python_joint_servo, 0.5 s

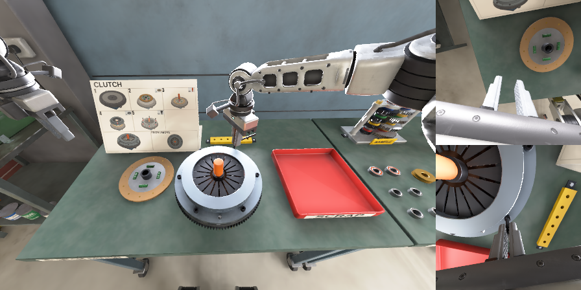R joints 102 19 -110 84 -76 75 -58, 485 -63 144, 0 0 -100, 87 49 0, 5. L joints 78 72 -62 95 -92 108 1, 419 419 232, 0 0 -100, -34 -94 0, 24. Torso joints 464. Base. Head 0 45. Camera 121 0 490, 71 0 -71, 0 -100 0
right.servo_j([1.782, 0.324, -1.926, 1.458, -1.329, 1.313, -1.020])
right.gripper.move(0.005)
left.servo_j([1.366, 1.265, -1.076, 1.656, -1.605, 1.877, 0.021])
left.gripper.move(0.024)
torso.move(0.464)
base.move(0.000, 0.000, 0.000)
head.move(0.001, 0.786)

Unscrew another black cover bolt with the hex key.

right.servo_j([1.842, 0.312, -2.013, 1.496, -1.270, 1.245, 0.165])
right.gripper.move(0.000)
left.servo_j([1.365, 1.265, -1.076, 1.657, -1.605, 1.875, 0.022])
torso.move(0.465)
